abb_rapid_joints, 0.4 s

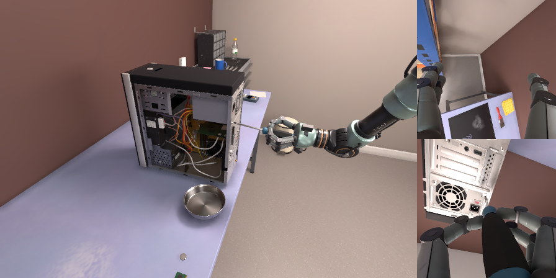R joints -60 66 63 -125 -76 96, 281 -677 286, 100 3 3, -2 94 -34, 10, tips 0 -11 128, 12 21 130, -12 11 127. L joints 28 102 100 -108 88 -1, 462 638 677, 47 49 -73, 88 -20 43, 126, tips 0 75 145, 12 -74 147, -12 -74 147. Torso joints 937. Camera 250 -22 631, 29 -80 -52, -94 -34 1
T_ROB_R: MoveAbsJ [-60.0,66.0,63.3,-125.1,-75.7,95.5], vmax, fine, tool0;
T_ROB_R: g_MoveTo 10.1;
T_ROB_R: Set_thumb [0.0,-10.9,127.7];
T_ROB_R: Set_index [11.5,21.3,129.9];
T_ROB_R: Set_middle [-11.5,11.1,126.9];
T_ROB_L: MoveAbsJ [27.5,101.6,100.4,-108.3,88.5,-0.9], vmax, fine, tool0;
T_ROB_L: g_MoveTo 126.1;
T_ROB_L: Set_thumb [0.0,75.1,145.4];
T_ROB_L: Set_index [11.5,-74.1,146.5];
T_ROB_L: Set_middle [-11.5,-74.1,146.5];
Set_torso [937.3];

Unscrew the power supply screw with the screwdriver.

T_ROB_R: MoveAbsJ [-60.3,66.2,63.5,-124.3,-75.8,147.6], vmax, fine, tool0;
T_ROB_R: g_MoveTo 0.0;
T_ROB_R: Set_thumb [0.0,-2.1,121.5];
T_ROB_R: Set_index [11.5,11.3,125.8];
T_ROB_R: Set_middle [-11.5,7.6,124.9];
T_ROB_L: MoveAbsJ [27.6,101.6,100.4,-108.3,88.5,-1.0], vmax, fine, tool0;
